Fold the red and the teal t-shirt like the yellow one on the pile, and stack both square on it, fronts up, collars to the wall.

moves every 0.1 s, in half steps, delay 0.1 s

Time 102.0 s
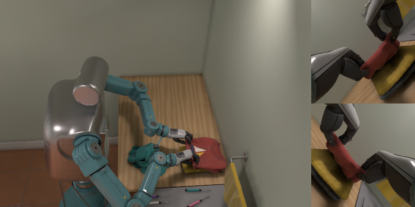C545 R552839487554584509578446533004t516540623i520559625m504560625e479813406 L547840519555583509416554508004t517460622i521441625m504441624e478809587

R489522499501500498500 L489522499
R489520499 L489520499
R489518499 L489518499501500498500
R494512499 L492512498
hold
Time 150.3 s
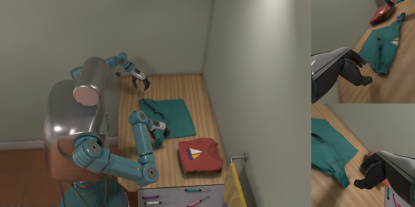C545 R511835527509600502597491522044t515518624i521576625m504576625e494815453 L482836626509600498405509529044t515483624i521424625m504424625e389812623

Le545574457
Le555570453
Le560564451
Le566556450
Le572550451
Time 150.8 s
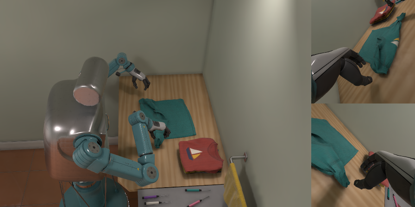C545 R511835527509600502597491522044t515518624i521576625m504576625e494815453 L482836626509600498405510529044t515483624i521424625m504424625e403830611

Le576542451
Le579534451
Le567522460
hold
L500500500
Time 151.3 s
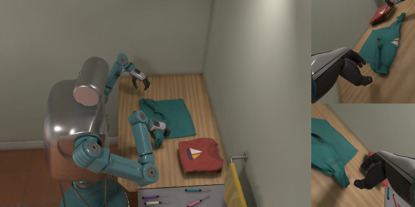C545 R511836527509600502597491522044t515518624i521576625m504576625e494815453 L482836626509600497405509529044t515483624i521424625m504424625e419838600

hold
hold
R502500501
R503500499 L501500498 B500501500
R504500498 L505500496 B499502500
R506500494 L506500494 B497503500
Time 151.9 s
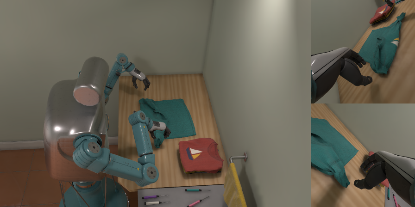C545 R511836527508600502597491522044t515518624i521576625m504576625e494815453 L482836626509600498405509529044t515483624i521424625m504424625e419838601

R508500491 L507500492 B496505500
R509498489 L509500489 B496506500
R511500488 L513500489 B496506500
R515500486 L514500487 B495507500
R516500484 L516500484 B494509500
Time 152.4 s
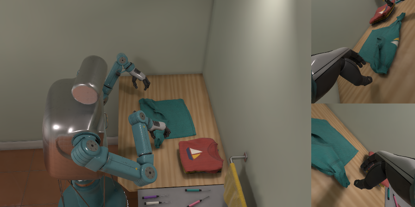C545 R511835527508600502597491522044t515518624i521576625m504576625e492815452 L482835626509600498405509529044t515483624i521424625m504424625e418838603

R516500484 L516500484e515504490 B493510500
R517500482 L517500482 B492510500
R519500479 L519500479 B492511500
R522500478e506490473 L520500477 B492511500
R524500479 L522500478 B491512500
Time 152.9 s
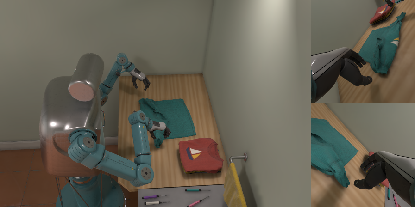C545 R511835527508600502597491522044t515518624i521576625m504576625e487814451 L482835626509600498405509529044t515483624i521424625m504424625e416839606

R523500476 L523500476 B491513500
R523500476 L523500476 B491513500
R523500476 L526500475 B490513500
R524500474 L527500474 B490513500
R524500474 L524500474 B490513500
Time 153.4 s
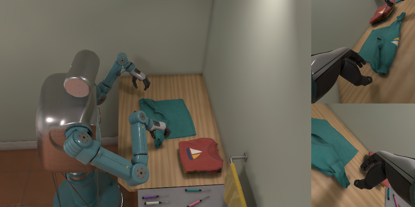C545 R511836527508600502597491522044t515518624i521576625m504576625e481812451 L482836626509600498405509529044t515483624i521424625m504424625e413839610

R526500475 L523500476 B490513500
R524500474 L523500476 B491513500
R523500476 L523500476 B491513500
R525500477 L523500476 B491513500
R522500478 L522500478 B491512500
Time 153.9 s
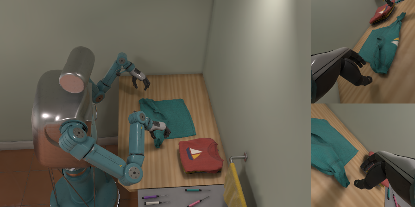C545 R511836527508600502597491522044t515518624i521576625m504576625e474811451 L482836626509600498405509529044t515483624i521424625m504424625e411839614

R519500479 L521500480e518500485 B492511500
R519500479 L518500480 B493510500
R518500480 L518500480 B493510500
R516500484 L516500484 B493509500
R514500487 L513500485 B494508500
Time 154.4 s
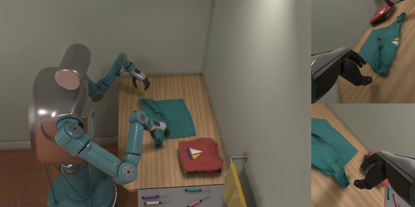C545 R511835527508600502597491522044t515518624i521576625m504576625e469809451 L482836626509600498405509529044t515483624i521424625m504424625e410839616

R512500486 L512500486 B495507500
R511500488 L511500488 B496506500
R509500492 L509500492 B497505500
R506500494 L506500494 B497504500
R505500496 L505500496
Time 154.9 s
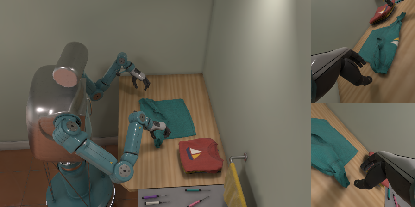C545 R511835528508600502597491522044t515518624i521576625m504576625e466809452 L482836626509600498405509529044t515483624i521424625m504424625e409839618

hold
hold
hold
R500500500
hold
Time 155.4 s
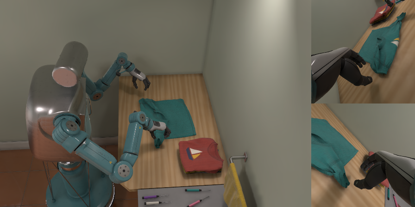C545 R511835527509600502597491522044t515518624i521576625m504576625e466809452 L482836626509600498405509529044t515483624i521424625m504424625e409839618

hold
R503500515500498500500t500499500m500501500 L502500497500496500500i500499500m500499500
R506500529499496502500i500501500 L504500493499490502500t500501500e495500504
R509502540499496502500 L506500490501488503500e494498510
R510502543499496502500t500499500m500501500 L509502489501488503500t500502500i500499500m500499500e495498509
R510504547501494503500 L510502487499486502500
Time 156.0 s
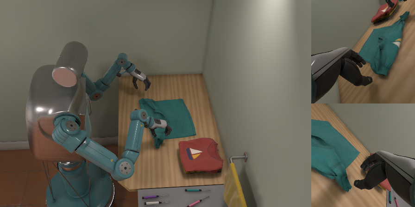C545 R512836533507600502597492525045t515517624i521577625m504577625e468809458 L483836624508600499403508523046t515483624i521423625m504423625e408839619

R512504548500494504500i500501500 L510502487499484502500i500499500m500499500
R511506550498492503500 L511504485501482503500i500499500e505502491
R511506553499492502500t501499500m500501500 L512506484501482503500t500501500i500498500m500499500e505500496
R510508554499492502500 L512506484500482504500i500499500m500499500e506500494
R510510554500494504500t500498500i500501500 L512506484500482504500t500502500i500499500m500498500e506500497
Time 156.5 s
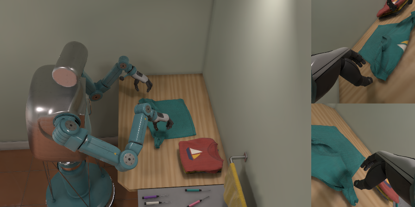C545 R515837546504600501595495531047t515516624i521578625m504578625e471808471 L486837620505600499400505508048t515485624i521421625m504422625e409839617

R511512553500492504500t500499500 L514508483501482503500i500499500e505500496
R511514553499492502500t500499500m500501500 L514510483501480503500e504500498
R512514551499492502500 L515510481499480502500i500499500e507500495
R511516550498494503500 L514512483498482503500t500501500i500499500m500499500e507498500
R510516547501496503500 L514514483500482504500i500499500e509498501
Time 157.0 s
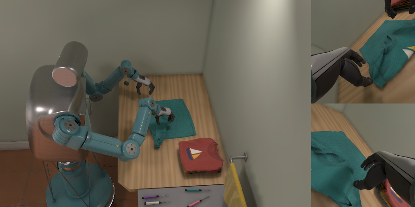C545 R518841560501600500593499537049t515515624i521579625m504579625e472806484 L489839616502600500400502490051t515486624i521420625m504420625e411839616

R509518544502496501500 L514514483501482503500i500499500e508498498
R508524539500498500500 L514514483499486502500e507500492
R509526537 L513516485500490500500e504500489
R505530535 L512526486e496500500
R505530531e497494530 L511534485e490500513
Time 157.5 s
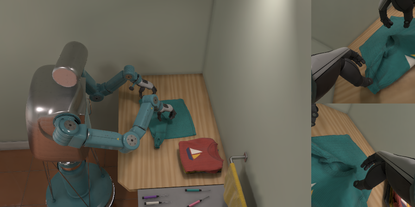C545 R520847571499600500592501539049t515515624i521579625m504579625e471805494 L493843612500600500402500478053t515487624i521419625m504419625e412839615

R505528528e500486523 L511536488500500500500e489500512
R505524524e501482522 L509534489
R502514513e500490512 L507522492
R500506504e501498503 L502508497
hold
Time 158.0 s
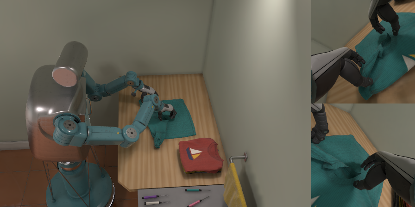C545 R521852577500600500592500539049t515515624i521579625m504579625e471802499 L495851609500600500403500478053t515487624i521419625m504419625e410839616

hold
hold
R500500496500506500500 L500502500
R502500492500512500500e504492498 L500504500
R501502489500516500500e506486497 L500506500
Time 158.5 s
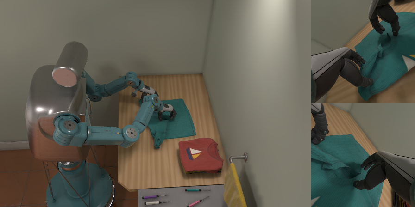C545 R521853576500600500594500535049t515515624i521579625m504579625e471802499 L495851609500600500402500478053t515487624i521419625m504419625e410839616

R501504487500518500500e509484496 L500508500
R499508486500520500500e508486498 L500508500
R501510487500520500500e507486500 L501508503
R500518488500514500500e503490499 L501506503
R499524490e499498497 L500504500
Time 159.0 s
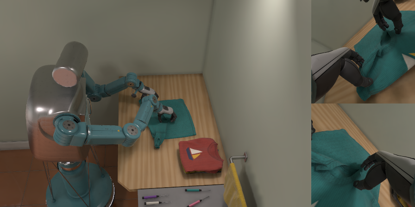C545 R521855573500600500598500520049t515515624i521579625m504579625e473798498 L495853609500600500402500478053t515487624i521419625m504419625e409840616

R499518495500502500500 L500502500
hold
R500502500t500499500
L500500500
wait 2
Rt499500500m500499500 Lt501499500i500501500m500501500
Rt500503500i500499500 Lt501497500i500502500
R498500499t500509499i500495500m500497499 Lt501491499i500506500m500503500
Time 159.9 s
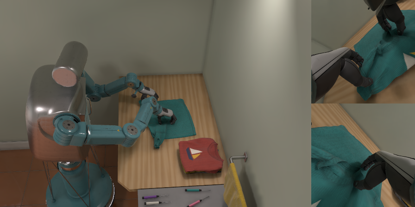C545 R521857572500600500598500519048t515515624i521579625m504579625e472799498 L495853609500600500402500478051t515486624i521420625m504420625e409840616

Rt500501500i500499500m500499500 Lt500499500i500501500m500501500
R498500499t500505500i500497500m500497500 Lt500494500i500504500m500503500
Rt500499500 Lt500501500i500501500
Rt500504500i500497500m500499500 Lt500495500i500504500
Rt500511498i500492499m500497499 Lt500501500i500501500
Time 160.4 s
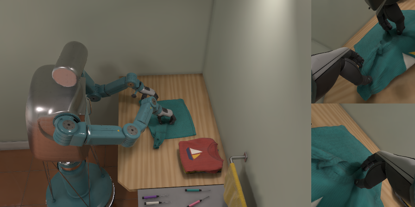C545 R521857572500600500598500519040t516520624i521575625m504576625e473799498 L495853609500600500402500478042t515481624i521424625m504423625e409840616

Rt500499500i500501500m499500500 Lt500499500
R498500499t500504500i500498500m500497500 Lt500495499i500504499m500503499
R497500501t500509498i500495499m500495499 Lt500498500i500503500m500503500
R497500501t501516496i500489498m500493499 Lt500498500m500505500
Rt501515496i500490498m500493499 Lt500496500i500502500m500501500
